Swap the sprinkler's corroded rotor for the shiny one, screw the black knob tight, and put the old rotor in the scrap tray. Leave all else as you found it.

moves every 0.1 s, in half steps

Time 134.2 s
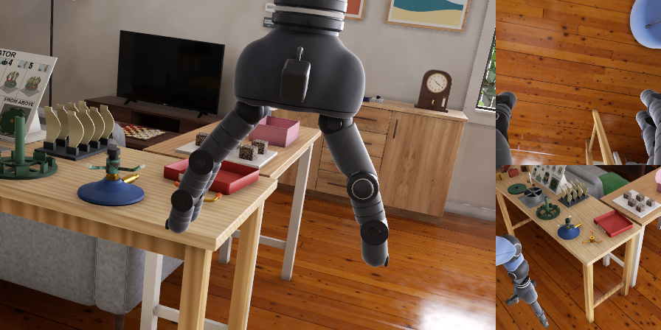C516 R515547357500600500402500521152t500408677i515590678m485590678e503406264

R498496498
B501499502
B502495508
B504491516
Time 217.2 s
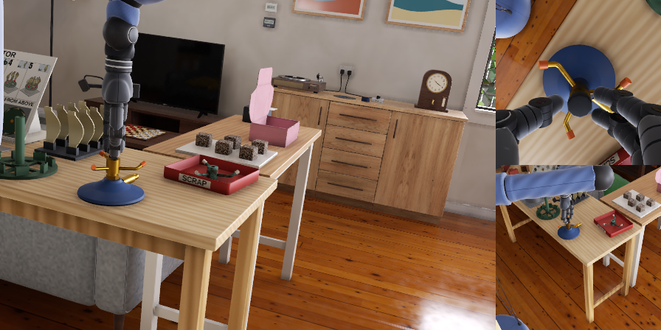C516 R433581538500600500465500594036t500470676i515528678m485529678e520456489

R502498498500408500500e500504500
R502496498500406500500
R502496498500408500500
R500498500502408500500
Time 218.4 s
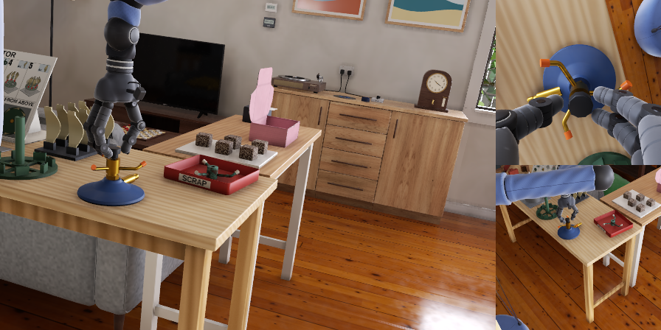C516 R433581539500600500441500419036t500470676i515528678m485529678e520456489

R498496498502408500500
R498496498502406500500
R497496496500408500500
R497498496500408500500
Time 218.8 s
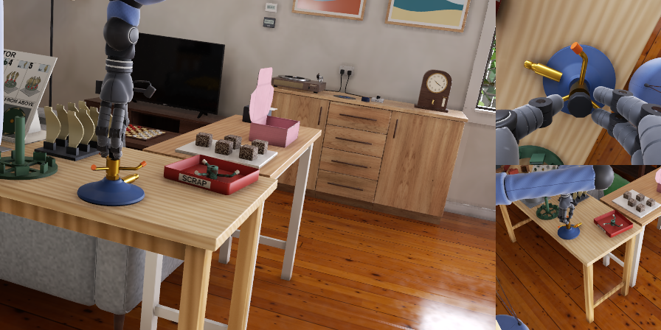C516 R433581539500600500509500400036t500470676i515528678m485529678e520455490

R498496498502408500500e502508500
R497496496502408500500
R497496496500408500500
R499498494500408498500
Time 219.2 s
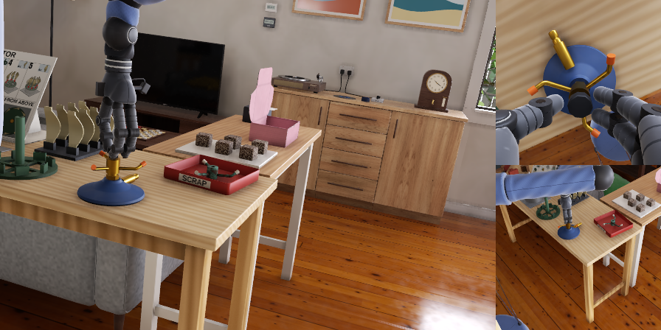C516 R433581539500600500572500430036t500470676i515528678m485529678e520456490

R497496496500408500500
R499496496500408500500
R501498494500408500500
R499496494500408500500
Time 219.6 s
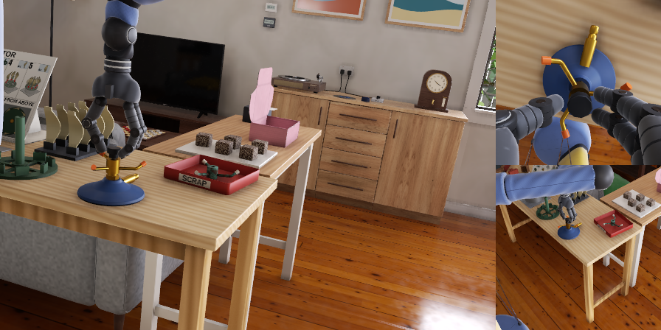C516 R432581538500600500600500495036t500470676i515528678m485529678e520455490

R499496496500408500500
R499498496500408500500t500504500i500495500m500496500
R499498496500410500500t500509500e506504497
R501496496500410500500t500504500i500495500m500496500
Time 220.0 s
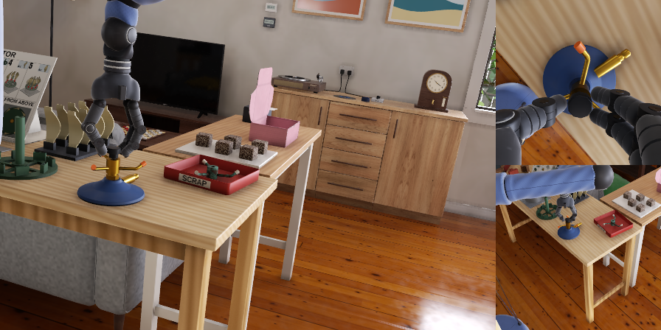C516 R432581538500600500579500561027t500475676i515524678m485525678e520455490

R501496496500438500500t500504500i500495500m500496500
R501496496500478500500t500499500i500496500m500496500
Ri500499500m500496500
Rt500503499i500498499m500499500
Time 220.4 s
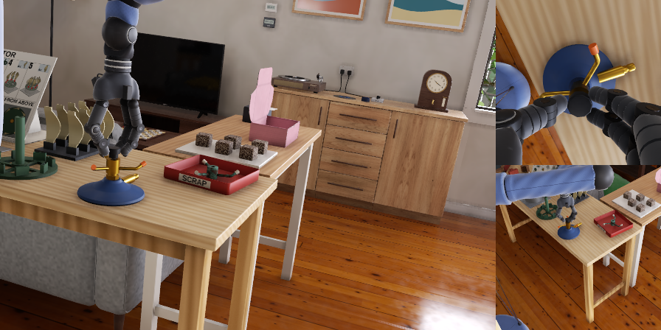C516 R433581538500600500566500575025t500475677i515522679m485522678e520455490

R498498498500504500500t500506498i500495498m500498499
R498498498500532500500t500507498
R498496498502570500500i500495498m500497498
R498496498502590500500t500507498i500494498m500496498
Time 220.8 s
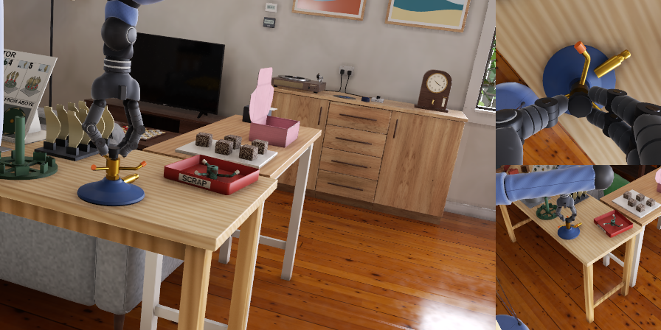C516 R432581538501600500588499547022t500477676i515521678m485522677e520455490

R500496498500592500500t500508498i500493498m500495499
R500496500500592502500t500509497i500492497m500494498
R500496500500594500500t500510496i500491497m500493498
R500496500500592500500e502506500
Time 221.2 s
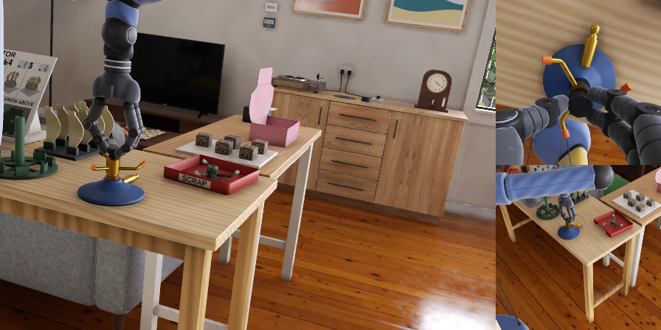C516 R432581538500600500597500478021t500478676i515521678m485521677e519455490

R500496500500594500500
R502496500502592500500t500510497m500493498
R502496500502592500500
R502496500500594500500
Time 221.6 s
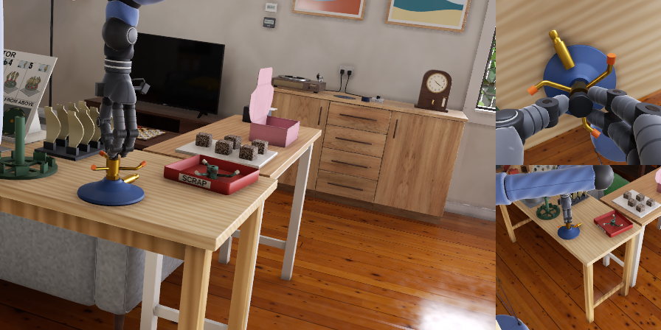C516 R433581539500600500566500425021t500478676i515521678m485521677e520455490

R502496500500592500500
R502496498500592500500
R502496498500590500500e506508497
R502496498500592500500
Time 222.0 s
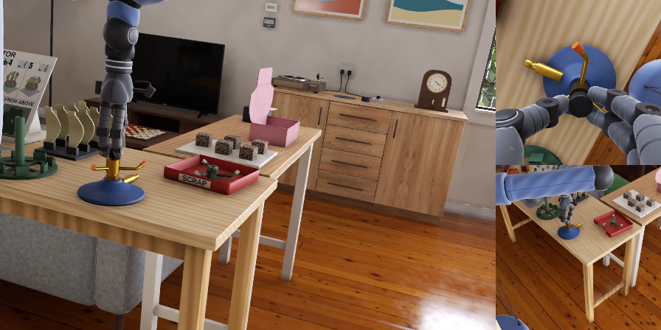C516 R433581539500600500492500400021t500478676i515521678m485521677e520456490

R502496498500594500500
R501496496500592500500
R501496496500592500500
R501496496500592500500
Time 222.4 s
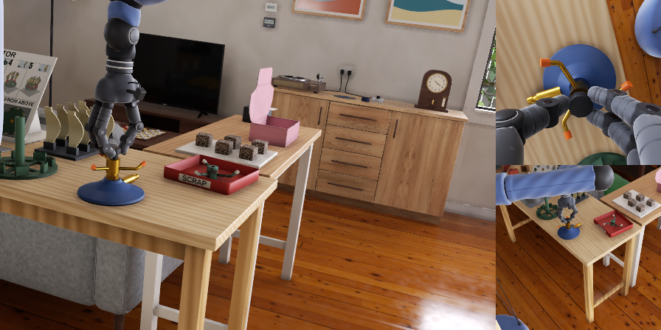C516 R433581539500600500428500430021t500478676i515521678m485521677e520456489

R501496496500592500500
R501496496500594500500
R499496496500594500500
R499496496500594500500
